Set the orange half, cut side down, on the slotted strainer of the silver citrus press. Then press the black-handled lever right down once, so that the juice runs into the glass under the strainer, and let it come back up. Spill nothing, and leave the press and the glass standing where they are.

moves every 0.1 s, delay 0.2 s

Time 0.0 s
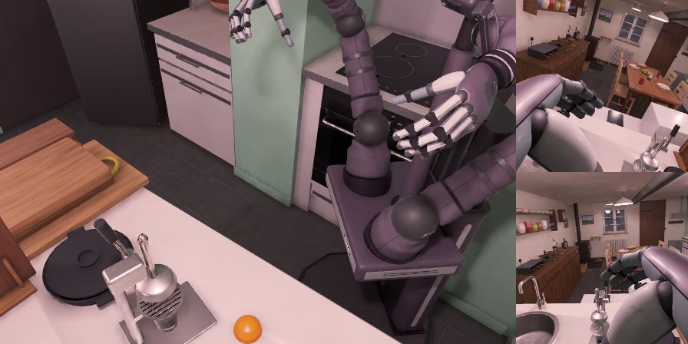C543 R509599465519564425424462448114t515476637i521609641m504609641r487610636l472611618e578628565 L561595381418556512522511597114t515524637i521391641m504391641r487390636l472389618e669637426

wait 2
Li501500500r500512501l500503502
Li502500500m501500500r501549491l498528508
Li502500500m502500500r502570464l501567494
Lr503557438l505574459
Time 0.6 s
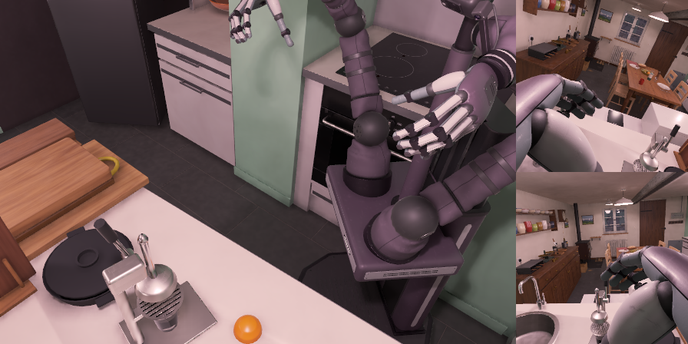C543 R509599465519564425424462448114t515476637i521609641m504609641r487610636l472611618e578628565 L561595381418556512522511597114t515524637i521391641m504391641r487393636l472390619e669637426

Li501500500r502526453l506542441
Ll504510458
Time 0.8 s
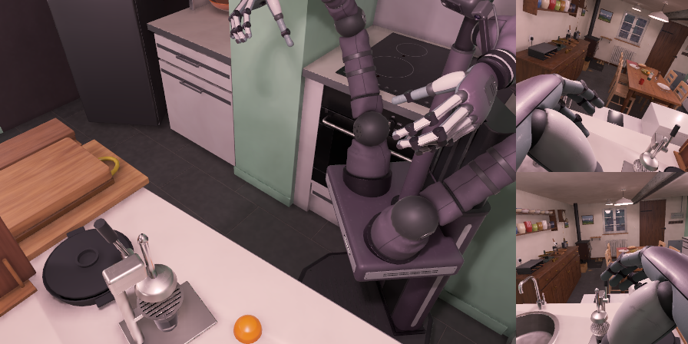C543 R509599465519564425424462448114t515476637i521609641m504609641r487610636l472611618e578628565 L561595381418556512522511597114t515525637i523391641m505391641r489442623l471426626e669637426

Lr501501492l502499484
Lt500499500i500501500m500501500r500500493l501499493
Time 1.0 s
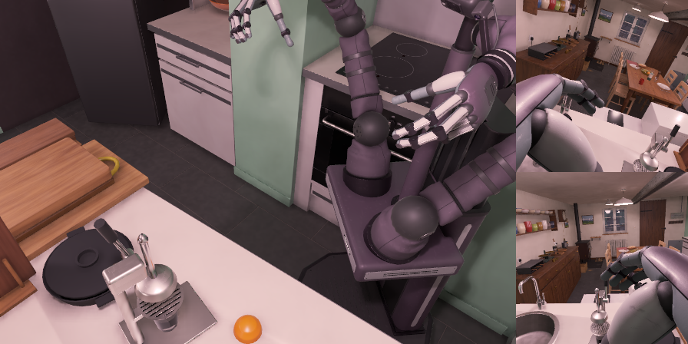C543 R509599465519564425424462448114t515476637i521609641m504609641r487610636l472611618e578628565 L561595381418556512522511597114t515525637i523391641m506391641r490468579l476471582e669637426

L497506497500502500500t500489502i500512500m500512500
L493516494501506499500t500486502
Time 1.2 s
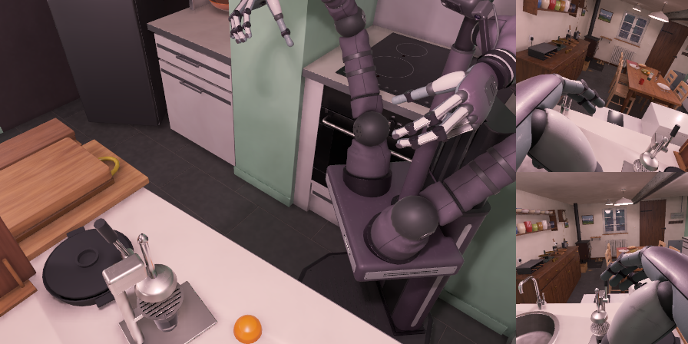C543 R509599465519564425424462448114t515476637i521609641m504609641r487610636l472611618e578628565 L561595381418556512522511597114t515525637i524391641m506391641r491468575l477469567e669637426

R500500499 L487531489501511499500t500487502i500511500m500512500
L481545484502516498500t500496502i500501500m500501500
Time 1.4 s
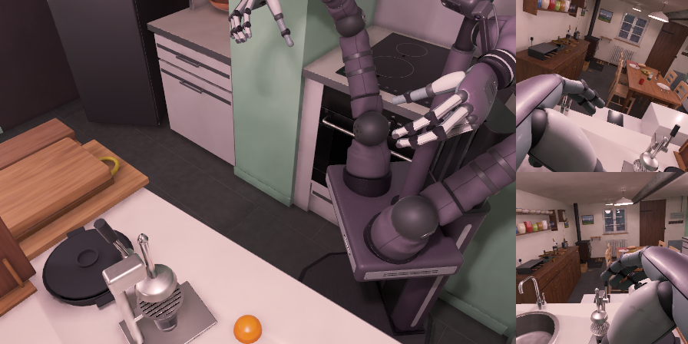C543 R509599465519564425424462448114t515476637i521609641m504609641r487610636l472611618e578628565 L561595381418556512522512597113t515522638i524395641m506394641r491468570l478468563e669637426

L477554481502518498500t500484504i499507500m500507499r500499497l500500498
L474559481502518498500t500499498i500503500m500503500r501500500l500500501
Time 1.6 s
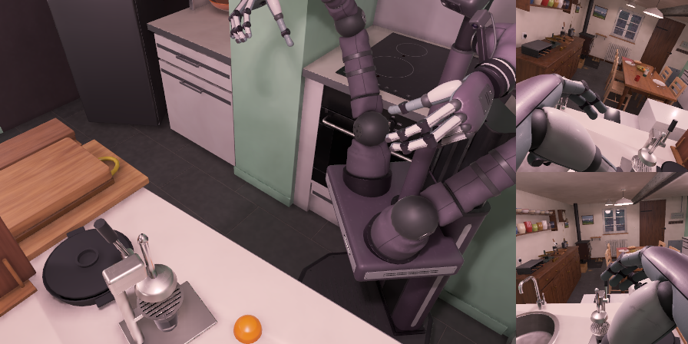C543 R509599466519564425424462448114t515476637i521609641m504609641r487610636l472611618e578628565 L559599380419557517527511596094t515512639i524403641m506403641r491468570l478468562e670639423

L473560481501517498500t500494501i500509500m500509499r500500499l500500499e508513458
L473561482501516498500t500507498i501499500m500499501r500500502l500500501
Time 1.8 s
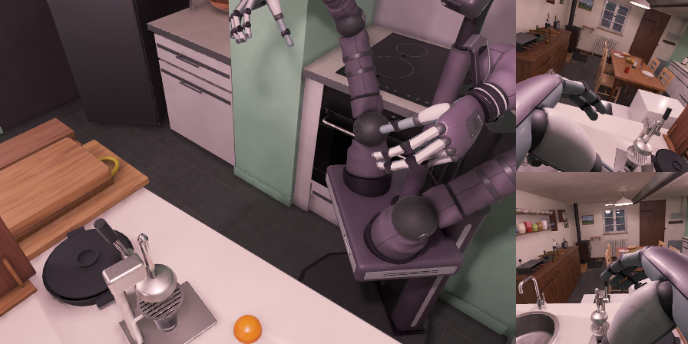C543 R509599465519564425424462448114t515476637i521609641m504609641r487610636l472611618e578628565 L556608377422558526538509592087t515507643i523405641m506405640r491468569l478468562e673641417

L473561482501515498500t500504498i500498500
L473561483501514499500
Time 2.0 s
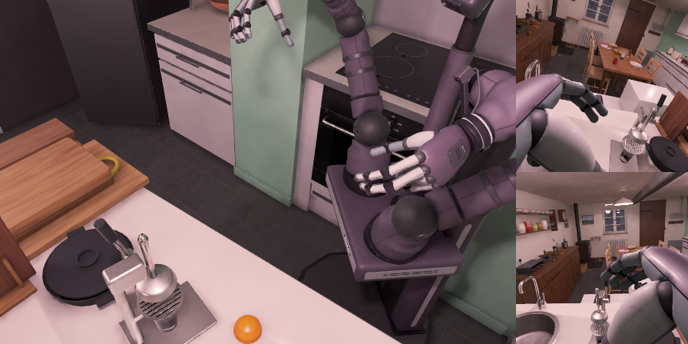C543 R509599465519564425424462448114t515476637i521609641m504609641r487610636l472611618e578628565 L551618374426558534547508588081t515505641i523409641m506409640r491468569l478468562e674643410

L473560484501512499500
L472560485500511499500
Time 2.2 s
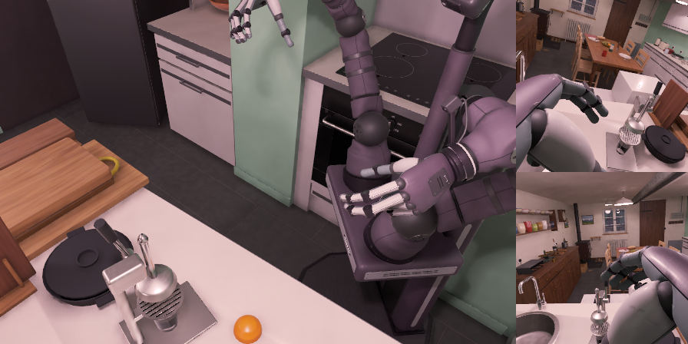C543 R509599465519564425424462448114t515476637i521609641m504609641r487610636l472611618e578628565 L547629372431559541555507583084t515507641i524408641m506408641r491468570l478468562e675645403

L472560485500509498500e490501467
L472560485500508499500
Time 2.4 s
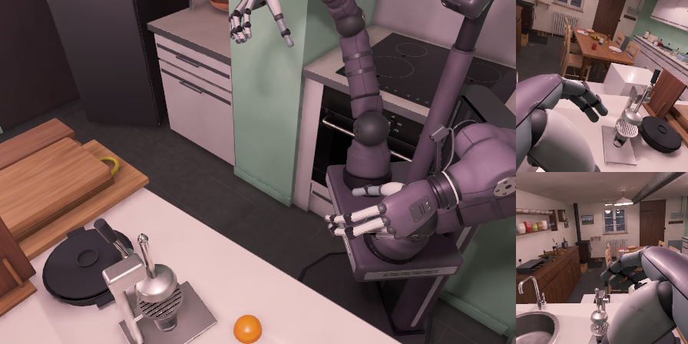C543 R509599465519564425424462448114t515476637i521609641m504609641r487610636l472611618e578628565 L542639369434559547562506578086t515509640i524407641m506407641r491468570l478468562e674646397

L472560485500507499500
L473560486499506499500
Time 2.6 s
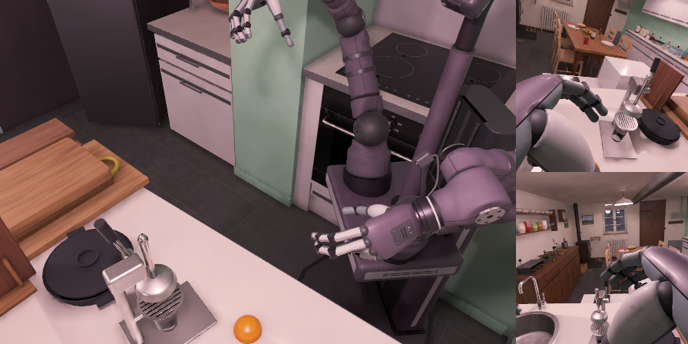C543 R509599465519564425424462448114t515476637i521609641m504609641r487610636l472611618e578628565 L538650367438559551567505574086t515509640i523407641m506407641r491468570l478468562e672646391

L472560487499504499500
L472560487499503499500
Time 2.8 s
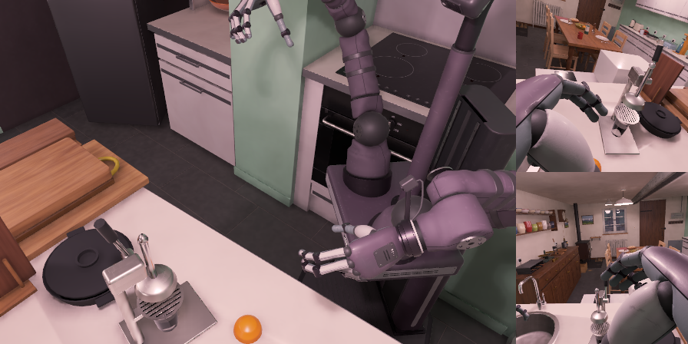C543 R509599465519564425424462448114t515476637i521609641m504609641r487610636l472611618e578628565 L533660364441559555570505571087t515509640i523407641m506407641r491468570l478468562e670646385

L472559487
L473560488
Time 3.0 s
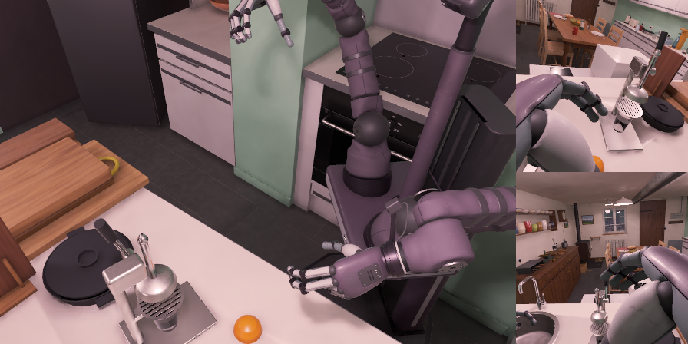C543 R509599465519564425424462448114t515476637i521609641m504609641r487610636l472611618e578628565 L528670362443560556573505568087t515509640i523407641m506407641r491468570l478468562e666645380

L473559488498499500500
L472560488
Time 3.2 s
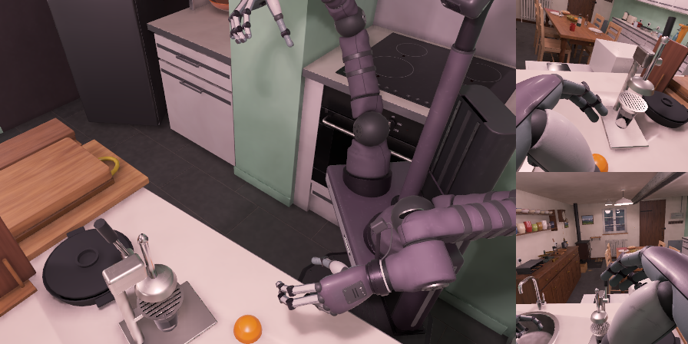C543 R509599465519564425424462448114t515476637i521609641m504609641r487610636l472611618e578628565 L523681360445560557574504567087t515509640i523407641m506407641r491468570l478468562e661643375

L472559488498498500500
L472559489498497500500
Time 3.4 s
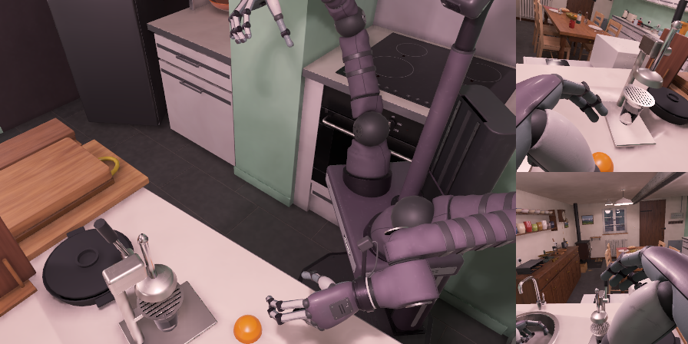C543 R509599465519564425424462448114t515476637i521609641m504609641r487610636l472611618e578628565 L519691358445561557574504567087t515509639i523407641m506407641r491468570l478468562e655641370

L474554490498495500500
L478546491498495500500
